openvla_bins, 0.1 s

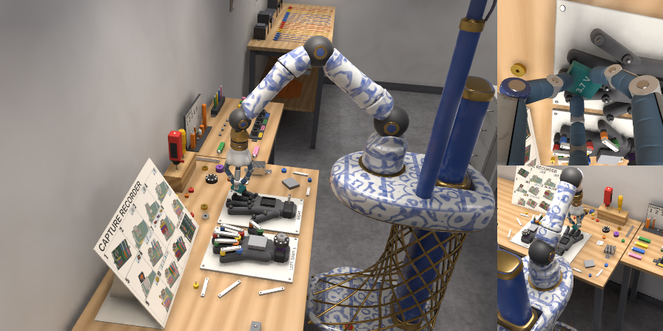R -39 62 1604, -4 84 54, 85 31 -42, 26, tips 0 -17 143, 21 8 145, -22 8 145. Base. Camera 1013, 3 -84 -54

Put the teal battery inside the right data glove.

144 131 122 128 117 121 21 128 128 128 128 128 128 128 128 128 128 128 128
